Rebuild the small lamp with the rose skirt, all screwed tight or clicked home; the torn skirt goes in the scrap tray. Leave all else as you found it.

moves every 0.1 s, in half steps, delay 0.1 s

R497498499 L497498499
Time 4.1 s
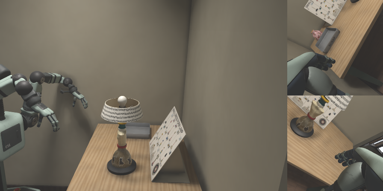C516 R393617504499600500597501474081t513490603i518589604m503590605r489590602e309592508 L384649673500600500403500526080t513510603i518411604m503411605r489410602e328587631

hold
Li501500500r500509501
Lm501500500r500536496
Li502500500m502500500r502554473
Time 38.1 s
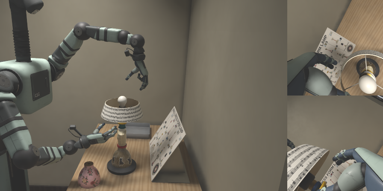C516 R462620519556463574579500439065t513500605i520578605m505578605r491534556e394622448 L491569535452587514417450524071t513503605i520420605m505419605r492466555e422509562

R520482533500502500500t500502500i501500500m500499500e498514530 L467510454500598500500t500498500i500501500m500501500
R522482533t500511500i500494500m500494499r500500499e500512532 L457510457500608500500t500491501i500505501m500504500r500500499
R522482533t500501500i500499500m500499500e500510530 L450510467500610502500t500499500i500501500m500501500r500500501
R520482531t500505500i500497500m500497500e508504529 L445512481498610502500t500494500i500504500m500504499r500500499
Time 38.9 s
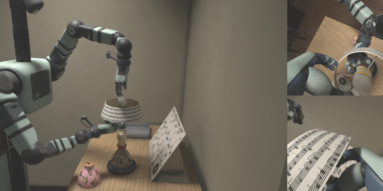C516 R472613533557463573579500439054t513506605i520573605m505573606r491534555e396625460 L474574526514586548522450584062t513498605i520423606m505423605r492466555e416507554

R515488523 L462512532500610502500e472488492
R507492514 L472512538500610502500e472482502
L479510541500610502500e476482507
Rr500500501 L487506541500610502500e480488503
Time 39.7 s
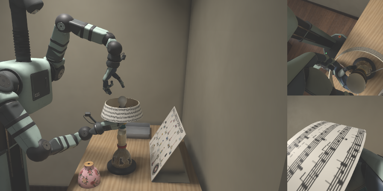C516 R475611537557463573579500439055t513506605i520573605m505574606r491534556e398624464 L468578538549587490585450482064t513499604i520422606m505423605r492466556e403501552

Rr501500500 L500498504500512500500
hold
L498500500
hold
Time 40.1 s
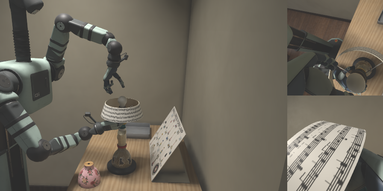C516 R475611537557463573579500439055t513506605i520573605m505574606r492534556e398624464 L468578539548587485582450473064t513499604i520422606m505423605r492466556e403500552

hold
R498500500
hold
R498500498r499500500
hold
R498500500
hold
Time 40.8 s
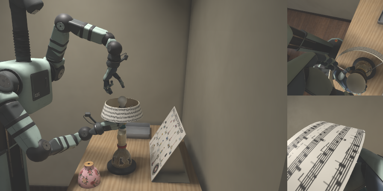C516 R475612536557463573579500439055t513506605i520573605m505574606r491534556e398624464 L468578539548587485582450473064t513499604i520422606m505423605r492466556e403500552

Rt500502500i500497500m500496500 Lt500496500i500502500m500503500
Rt500504500i500495500m500495500 Li500501500m500501500
Rm500495500 Lt500487500i500505500m500506499r500500498
Rt500504500i500495500m500495500 Lt500499500i500501500m500502500r500500499
Rt500504500i500495500m500494500 Lt500496500i500502500m500503500
Ri500495500m500494500 Lt500504500m500499500r500500501
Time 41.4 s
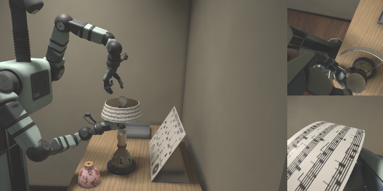C516 R475612536557463573579500439046t513509605i520568605m505568606r491534556e398624464 L468578539548587485582450473051t513491605i520426606m505427605r492466555e403500552

Rt500504500i500495500m500494500
Rt500504500i500499500m500499500
Rt500501500i500499500m500498499
Rt500511498i499494499m500493498r500500499
Rt501522495i499489498m500488496r500500497
Rt502528492i499485497m500484495
R498498500500496500500t501520496i499490498m500489497 L500504500
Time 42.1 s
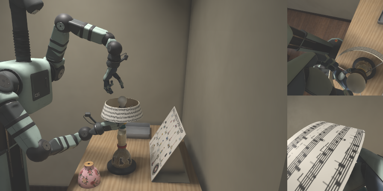C516 R475612536557463573579500439037t513514605i520563605m505563606r491534555e398624464 L468578539548587485582450473055t513494605i520426606m505426605r492466555e403500552

R498500500500490500500t501518496r500500498 L506516496
R500500500502484500500r500500498 L512526495e524510501
R500500498500478500500r500500498 L516532495e526512504
R502500498500470500500t502519496r500500498 L516534495e528514502
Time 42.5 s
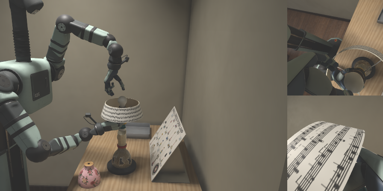C516 R475612536552462577583500444036t513514605i520563605m506563606r491534552e399623461 L470581538548587485582450473056t513494605i520426606m505426605r492466555e405502551

R502500498500466500500t502520495i499490498m499489496r500500498 L516534495e528516500
R502500498500464500500t502523494i499489498m499488496r500501498 L514530495e526516500
R502500498500464500500t503526493i499487497m499486495r500501498 L514528497e526516502
R502500498498468500500t503527492i499486497 L508520498e520510503
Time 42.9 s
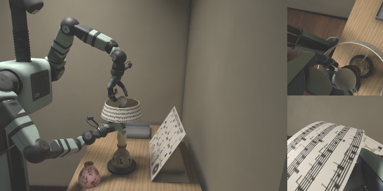C516 R476611536533462587593500464036t513514604i520563605m505563605r491534549e403617451 L474589537547587485582450473056t513494605i520426606m505426605r492466555e410504552

R502500500498476500500r500501499
R500500500500482500500m500486495r500501499
R500500500500486500500
R498500500500492500500
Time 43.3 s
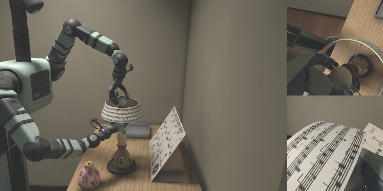C516 R476611536516463591599500483036t513514604i520563605m505563605r491535547e405612447 L475591537548587485582450473056t513494605i520426606m505426605r492466555e412505552

hold
R498500500
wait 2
Rt501514498i499493499m500493498 Lt500496500i500503500m500504500
Rt500499500i500499500m500499500 Lt500495500i500504500m500505500
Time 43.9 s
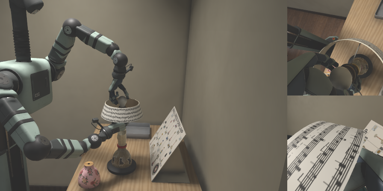C516 R476611536513463592599500486036t513514604i521562605m506563605r491536547e406611446 L475591537548587485582450473056t513494605i520426606m505426605r492466555e412505552

Ri500501500m500501500 Li500504500m500505500
Lt500495500i500504500m500505500
Rt500500499i500501500m500501500 Lt500496500i500505500m500505500
Ri500501500m500501500 Lt500496500m500505500
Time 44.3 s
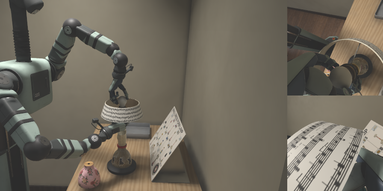C516 R476612536513463592599500486040t513512604i521564605m506564606r491536547e406611446 L475591537548587485582450473046t513489605i520431606m505431605r492466555e412505552

Rt500496500i500505500m500505500 Lt500501500i500505500m500505500
Rt500492501i500508500m500508500r500499504 Li500505500m501500500
Rt500491501i499510500m500510500 Lt500498500i500501500m500501500
Rt500491500i499511500m500510500r500498508 Lt500489499i500503499m500503499r500500499
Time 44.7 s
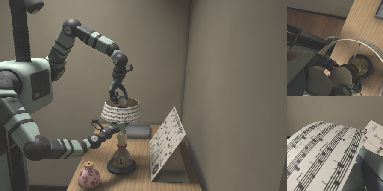C516 R476612536513463592599500486048t513509604i521569606m506569606r491535548e406611446 L475591537548587485582450473041t513489605i520435606m505435605r492466555e412505552

Rt500493500i499509500m500509500r500499507 Lt501483497i499507498m500507498r500500497
Rr500500508 Lt501483497i499509498m500508498
L498500502t501483497i499510499m500510498
Lr500500498
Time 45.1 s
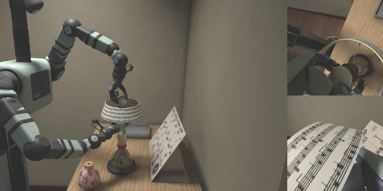C516 R476612536513463592599500486069t513499605i520580606m506580606r491533556e406611446 L475591537548587485582450473038t513486604i520435605m505436605r492466553e412505552

R496502494r500500502 L498498502500488500500r500500498
R495508478 L498500500500466500500r500500498
R492516459r501499500 L498500496500438500500
R491522447r500500497 L498500494500410498500r500500498
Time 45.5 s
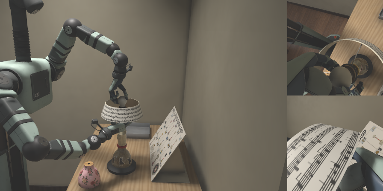C516 R476613534513463592599500486070t513498605i520581606m506581606r491534560e405611445 L475591537549587490585450483038t512487604i520436606m505436605r492466551e413505553

R490524439r500500496 L500500492500392498500
R488524437e472502466 L502500492500390498500
R484524435494498500500e471492456 L502500494500390500500t503482497r500499498
R478520433482498501500e473472442 L504500496500390500500
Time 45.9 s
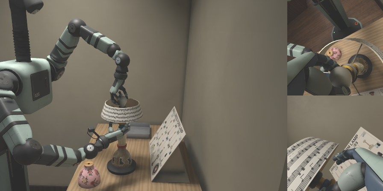C516 R474618521513463592599500486070t513498605i520581606m506581606r492534556e400611437 L475591536543587526574450544038t512487605i520436606m506436605r492466549e417505560

R470512438470498502500e474448426 L504500498500388498500
R461504448458496503500e475430420 L504500498502388498500
R457500457450496503500 L506500500502390500500m499508498r500499499
R456496459448496503500 L506500502500388500500
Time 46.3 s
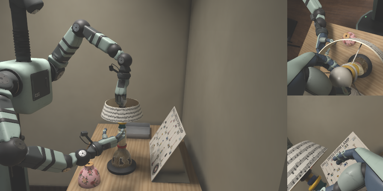C516 R468622508511483598599499488070t513498605i520581606m506581606r492534556e394601423 L476591536510587549518450585038t512487605i520437606m506437605r492465547e420506566

R456496461448496503500 L504500504500388498500
R456496461448494503500 L504500506502388498500
R456498461448494503500 L502500506502390500500
R456496461448496505500 L502500508500388500500
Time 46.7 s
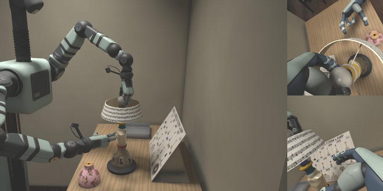C516 R458622499508522597600498492070t513498605i520581606m506581606r492534556e386584409 L476591536471587541449450570038t512487605i520437605m505437605r492464547e422507570

R456498465450496505500 L500500508500390500500
R456498467448494505500 L497500510502390500500
R458498467450494503500e467466486 L496500508502390500500
R460498467452494503500 L494500508502388500500
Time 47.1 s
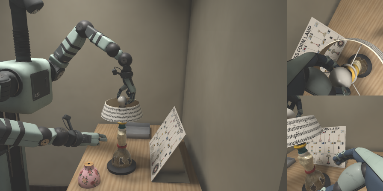C516 R449623490504557582600498497070t513498605i520581606m506581606r492534556e377571403 L477591537451587506414450511038t512487605i520437606m505437605r492464547e422507573

R466500474460496504500 L492500507500388500500t505481496r500499500
R475500482470498502500 L490502505500388500500
R485502491482498503500 L490502503500390502500e518514507
R492500498 L490502501500388502500
